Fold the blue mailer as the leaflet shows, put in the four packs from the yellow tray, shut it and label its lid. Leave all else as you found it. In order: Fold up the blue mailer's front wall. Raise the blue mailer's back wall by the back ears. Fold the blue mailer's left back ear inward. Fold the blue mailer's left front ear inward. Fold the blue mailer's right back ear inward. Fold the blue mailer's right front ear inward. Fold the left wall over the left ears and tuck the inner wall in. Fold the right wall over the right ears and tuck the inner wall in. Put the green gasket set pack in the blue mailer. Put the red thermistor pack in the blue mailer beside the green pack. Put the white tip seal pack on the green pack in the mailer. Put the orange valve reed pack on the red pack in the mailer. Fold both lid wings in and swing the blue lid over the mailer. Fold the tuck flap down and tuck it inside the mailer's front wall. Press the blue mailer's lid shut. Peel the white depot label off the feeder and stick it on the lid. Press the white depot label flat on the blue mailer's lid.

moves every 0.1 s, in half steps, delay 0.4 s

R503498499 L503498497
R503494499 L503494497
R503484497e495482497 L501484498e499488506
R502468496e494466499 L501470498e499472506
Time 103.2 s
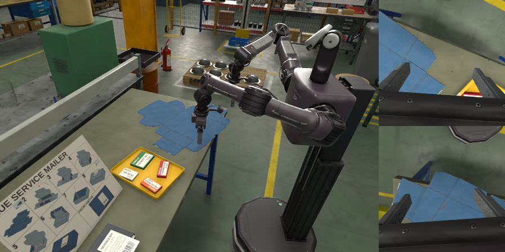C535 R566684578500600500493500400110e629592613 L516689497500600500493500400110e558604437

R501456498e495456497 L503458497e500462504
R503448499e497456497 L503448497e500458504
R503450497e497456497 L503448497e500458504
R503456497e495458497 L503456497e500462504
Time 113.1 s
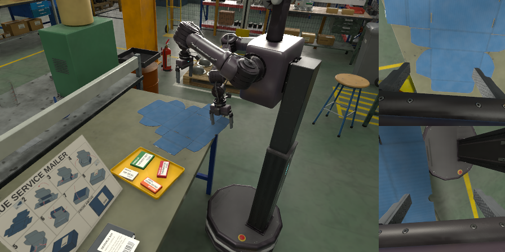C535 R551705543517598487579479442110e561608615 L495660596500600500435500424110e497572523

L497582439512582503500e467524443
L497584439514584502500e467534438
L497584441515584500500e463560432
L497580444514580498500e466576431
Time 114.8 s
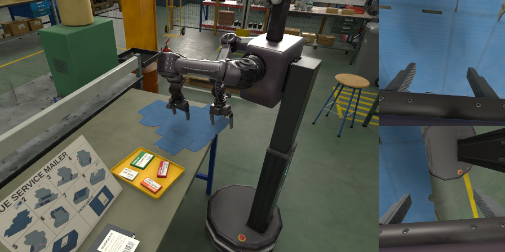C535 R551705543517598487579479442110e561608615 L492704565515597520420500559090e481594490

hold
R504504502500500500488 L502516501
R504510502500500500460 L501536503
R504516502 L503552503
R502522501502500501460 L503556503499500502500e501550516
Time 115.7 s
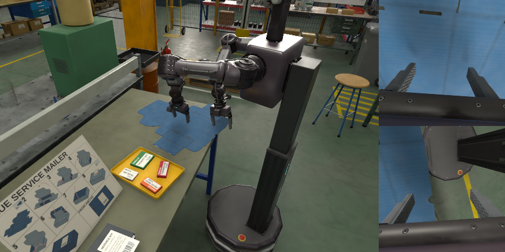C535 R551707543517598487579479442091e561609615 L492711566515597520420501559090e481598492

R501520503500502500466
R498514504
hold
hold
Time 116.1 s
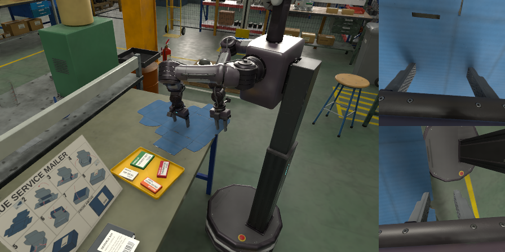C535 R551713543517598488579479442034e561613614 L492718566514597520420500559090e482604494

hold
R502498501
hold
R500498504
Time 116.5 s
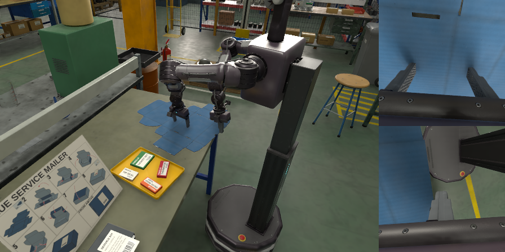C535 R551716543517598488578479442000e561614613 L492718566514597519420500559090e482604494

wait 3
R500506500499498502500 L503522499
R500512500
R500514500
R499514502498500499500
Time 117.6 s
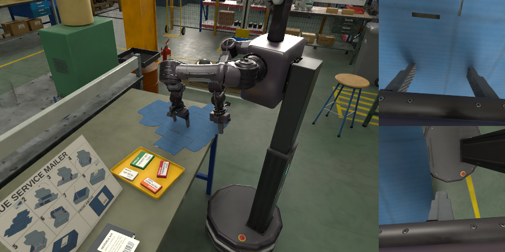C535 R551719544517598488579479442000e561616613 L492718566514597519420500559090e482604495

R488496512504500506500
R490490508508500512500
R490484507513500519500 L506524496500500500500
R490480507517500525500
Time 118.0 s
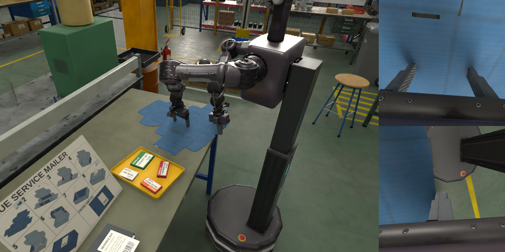C535 R550720544517598487579478443000e562616613 L492718566514597519420500559090e482604495

R487478509520500527500
R483474512520502527500
R481470513517500525500e482472472
R478468514514500522500
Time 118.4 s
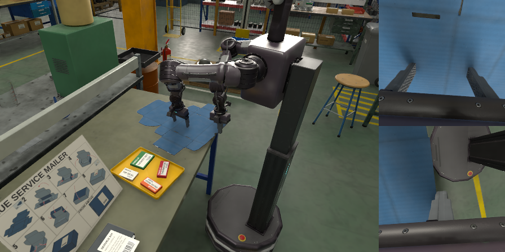C535 R550717545505600496581493442000e560614612 L492718567514597519419500559090e482604495

R475468517513500519500
R468468522513500519500
R454470534509500519500
R441474546504498520500
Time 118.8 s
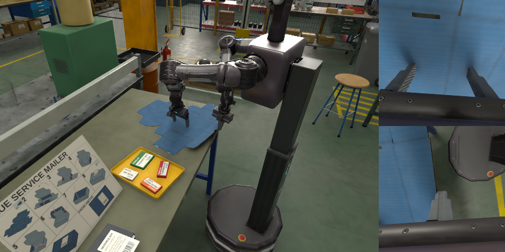C535 R547712547488599508580514442000e556609606 L492718567514597520419500559090e482604495

R435488554494496517500
R441502556484494515500e547480584
R443516555484496510500e547490575
R448528551489496506500e537504553
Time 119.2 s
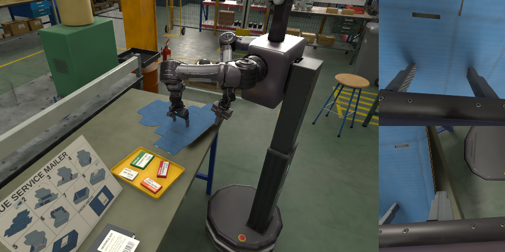C535 R539705552476596514578528444000e556603608 L492718567514597520419500559090e482604495

R459534541494498504500e523512531
R471532529e508514506
R482520520
R488514516
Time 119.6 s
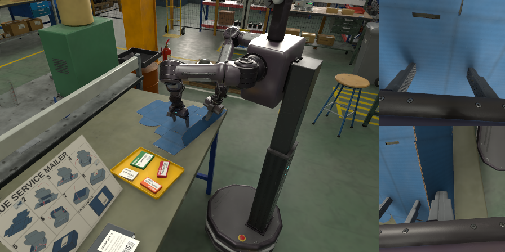C535 R527708562469595502578527444000e565601622 L492718567514597520419500559090e482604495

hold
hold
hold
R492506512
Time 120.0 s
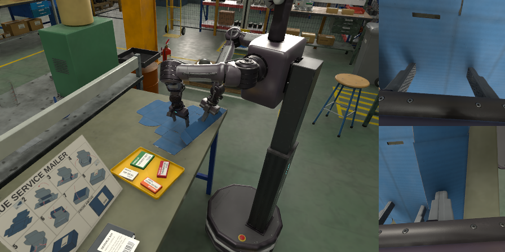C535 R524711564468595500578526444000e567603623 L492718567514597520419500559090e482604495

R505490503
R522474490
R543468474503500499500
R561468460503500495500
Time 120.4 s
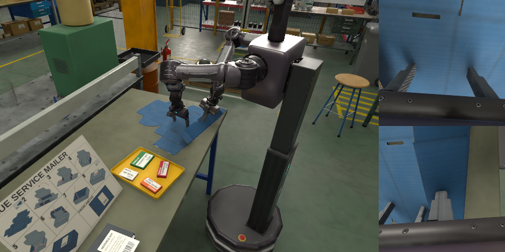C535 R524711565468595501578526444000e567603623 L492718567514597520419500559090e482604495

R558476456500502485500e476492471
R545484461501504478500
R524490478501504483500
hold
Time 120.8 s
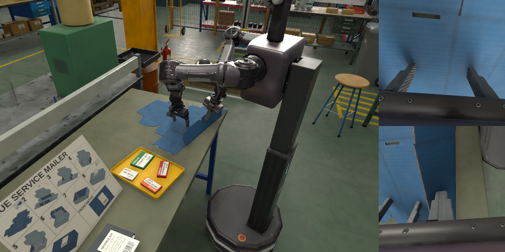C535 R533705559470595502578526444000e565601621 L492718567514597519419500559090e482604494

hold
hold
R502500501
hold
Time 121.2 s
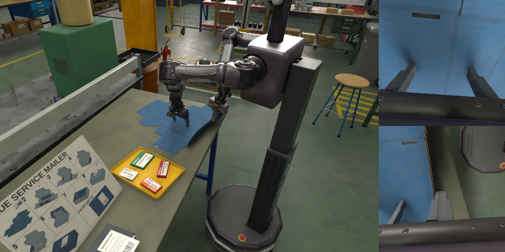C535 R538703554481598503579517442000e561600616 L492718567514597520419500559090e482604494

R502502501
hold
hold
R500500500
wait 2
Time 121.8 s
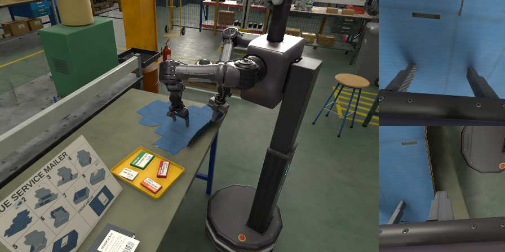C535 R539703554481598503579517442000e561601616 L492718567514597520419500559090e482604494

R502492501
R501484503502500501513
R499478506509500504500
R498480510517500506524
R495494511517502506500
R490512511515502505517
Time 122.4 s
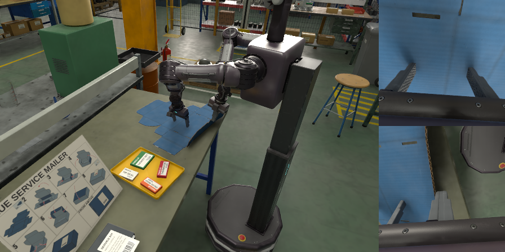C535 R539701554480598503579518442000e561600616 L492718567514597520419500559090e482604494

R490528511510500502500
R491534509
R495530506
R497522505
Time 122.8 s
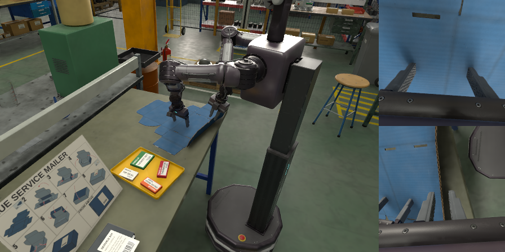C535 R537700556477596515578528444026e557598609 L492718567514597520419500559090e482604494

hold
hold
R502500501499500502474
hold
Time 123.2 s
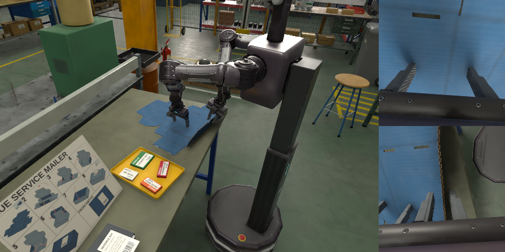C535 R535707557476596517578529445026e557602608 L492718567514597520419500559090e482604494

R502500501500500500500
hold
hold
hold
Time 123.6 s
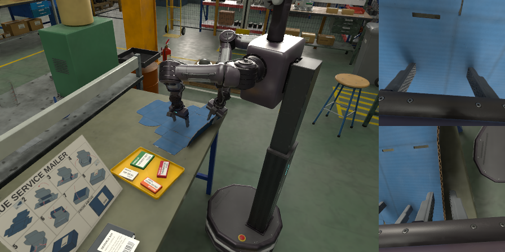C535 R535707557476596517578530445023e557602608 L492718567514597520419500559090e482604494

L507520494
L504504495500500500500
R501500503 L503490499
R505500509 L506486507
R512500517 L511486518
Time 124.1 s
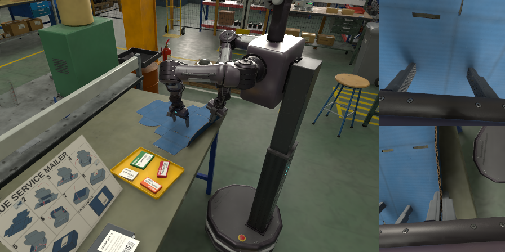C535 R536707557476596517578529445002e557602608 L492718567514597520419500559090e482604494

R520500529500502500500 L521490532
R523500541 L524492542
R525500547e520482538 L525494547
R524500544500502500500e522482534 L521494545
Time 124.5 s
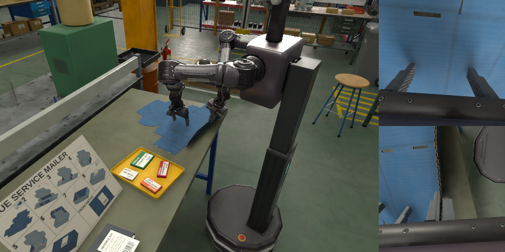C535 R536707559476596516578529445002e557602610 L492716568514597520419500559090e482604495

R518500533e517492530 L518494533
R513500519500502500540 L512496521
R507500508500500500540 L507496510
R502500501500500500540
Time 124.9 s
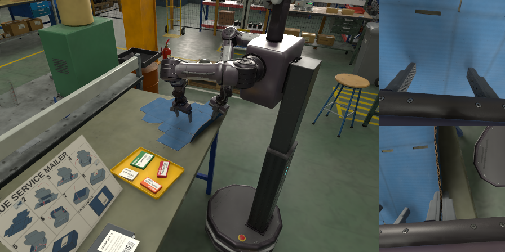C535 R541707568476596517578529444002e562599617 L497715578514597519419500559090e483604503

R501500498500502500537 L503500499500502500500
hold
R503498499500500500500
hold
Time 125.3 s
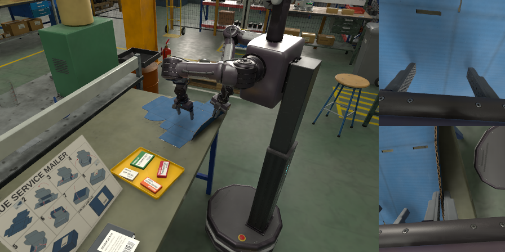C535 R542707571476596517578529444021e564598620 L499714581514597520419500559090e484605505

hold
R503500499
hold
hold
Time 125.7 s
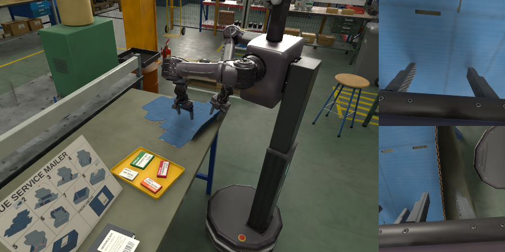C535 R542707571476596517577529444044e564598620 L499715581514597519420500559090e484605506

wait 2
R504478502 L491498491497488501497
R506456507498502499495 L478496485496472500490
R497448521494512495500 L469496477493454497500
R486454535488526488484 L459494470489442495484e495506482
R473474554480538482500 L452494466486434496500e497502479
R464496567474548479500 L453494469486430496493e498508481
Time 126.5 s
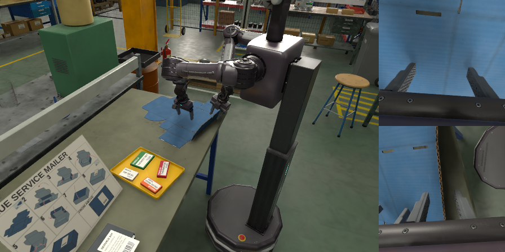C535 R542704572476596517577529443044e565595621 L497714580513597519416501554090e484605504

R459510578475558482500 L452496466486428496500e498510486
R460518587480564486509 L450496466486428496492e499508488
R461526594487570494500 L452494465486430496500e500510491
R462534601493576501519 L452494465486430496497e501510498
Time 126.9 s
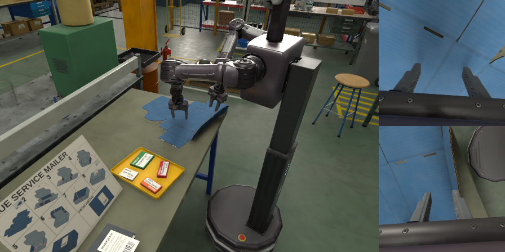C535 R538696581490599509564514424028e577592632 L487713573508598516401507510066e483606498

R465538605495578502500 L453502467488432497500e503510499
R464540607495578502525 L455510474493438497500
R465540603496574500500 L462514482495450497500
R469540596497568501500 L475512488496464498500
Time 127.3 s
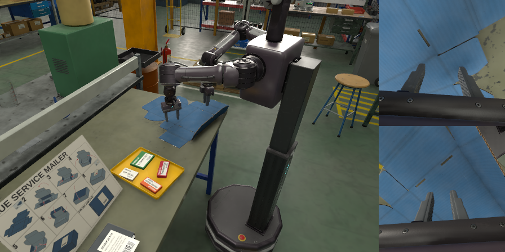C535 R529700598500600498526498403028e583596637 L477713567505599510408508462058e482607495

R476536570497550501500 L489506495500482500500
R488530545500532500500
R495516520500516500500
hold
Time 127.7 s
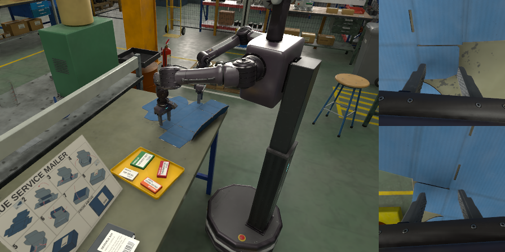C535 R520710625497600494461494408056e587606640 L466715561505600505438507422055e483611495

hold
hold
hold
hold
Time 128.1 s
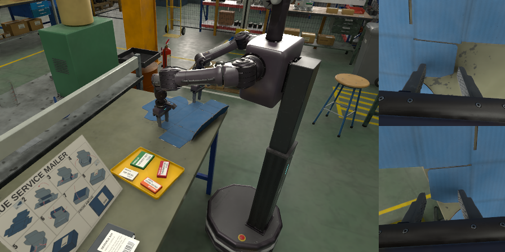C535 R517716634496600494442493419056e586610638 L465716561504600505442507419055e483611494

R502496496
hold
hold
hold
R503506497 L503506499
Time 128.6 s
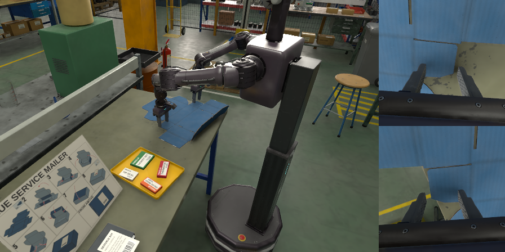C535 R517716633496600494442493419056e585610638 L465716561504600505442507419055e483611494

R504512495 L503514499
R504516495e486506491 L503518499
R502514496500502500500 L504516502
R495506491 L510510507
R492500485 L514504513
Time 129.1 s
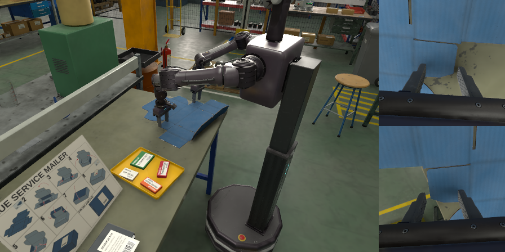C535 R517717633496600494442493419056e585611638 L465717561504600505442507419055e483612495

R494496489 L516500514
R495488491 L513490510
R492470488 L514472513
R490454480 L517454517
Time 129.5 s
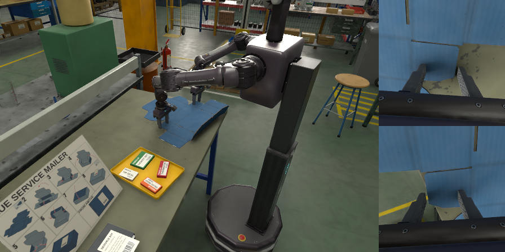C535 R516719631496600494441493419056e583612637 L465719561503600505442506419055e483614497

R486446469 L523446526506502496500e498476504
R481448465493498506500 L525448531509502495500e498478504
R491472482490498508500 L515472516512502492500e497492492
R508504506484498510500 L497502492514502489500
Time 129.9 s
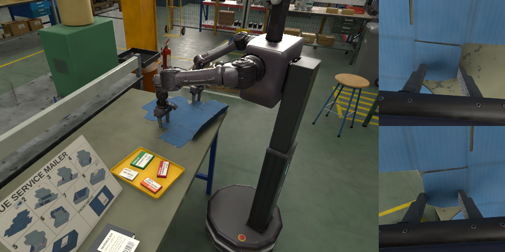C535 R516715632497600496441495420057e584609637 L466716563503600504442505419056e483611496

R520526527480500515500 L484524473520500485500
R526528534476502518500 L478528466524500482500
R521516521 L486516474516500490500
R511504505496500505500
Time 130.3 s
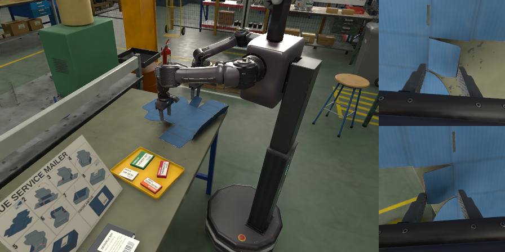C535 R514707628495600493442492419056e585605638 L468707565505600507442509419055e482608495

R503498499
hold
hold
hold
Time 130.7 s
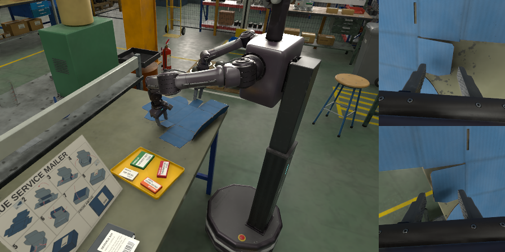C535 R518712634485597480443475422056e595610643 L464712560515597520443525422055e482611484

R498506495 L505506503501500498500
R494514489497498501500 L510514507502498496500
R492518488 L511520510
R492518488497500501500 L510518511503500499500
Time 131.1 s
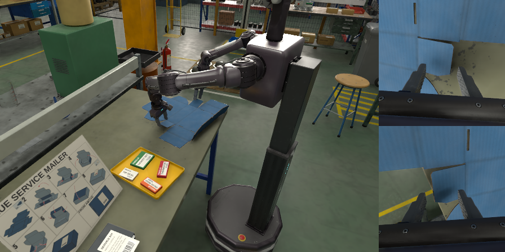C535 R518712634485597479443474422056e596610643 L464712560515597521443526422055e482611484

R492512485 L513512510
R493504486 L513504510
R496492489497500503500 L511494510503500497500
R497484492493498506500 L509484509507500494500
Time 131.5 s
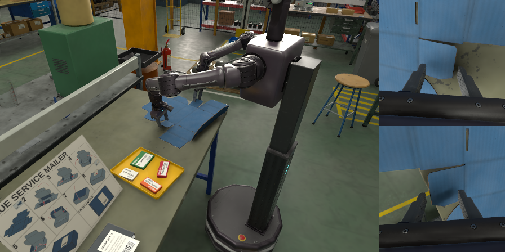C535 R516716632484596478444473422056e593612642 L466716562516596522444527422055e483614486

R494474489489498510500 L512474512513500491500
R492468485484500510500 L515468516517500488500
R491468481482500511500 L516466518518500489500
R490468480483500512500e517496506 L516466518518500489500
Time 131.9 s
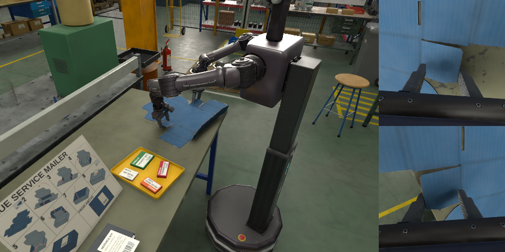C535 R515716630483596476444471422056e593613642 L467716563518596523445529422055e483614486

R490470480483500512500e511496505 L518470519517500488500e499498493
R491474482482498509482 L514476517515502487483
R496486494477490498500 L506486507504510478500
R503500503472482485466 L499500497495518469467
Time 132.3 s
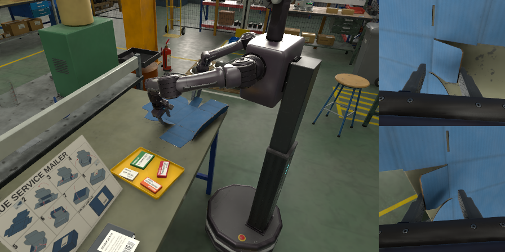C535 R513710628476591466447458426056e598612644 L469710566525591534448542426055e483614480

R503510508474480481500 L493510497490520469500e510498626
R502516510480482482500e386512423 L494516495488518473500e524500639
R503516508486486483468e396526410 L493514492490514480484e538514632
R504510506491488487500e420544412 L496510494491512487500
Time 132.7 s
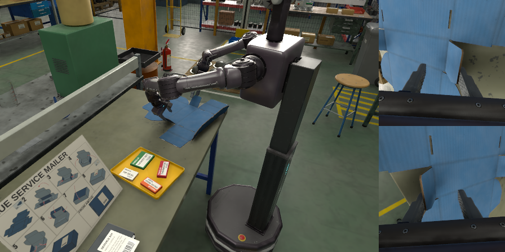C535 R511706625475585453451447431056e596612643 L471706569536585539451553431055e482614483

R505502498493490490482e451548431 L502502496493510492484
R505496494 L507496499e529526542
Le515516520
hold
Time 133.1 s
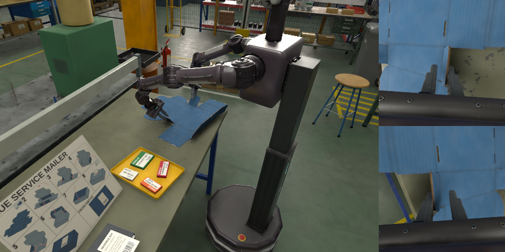C535 R511710628495577436452443434015e571617625 L468710568559577525454558433016e489616514

hold
hold
hold
R507496494504500511500 L508498493508500506500
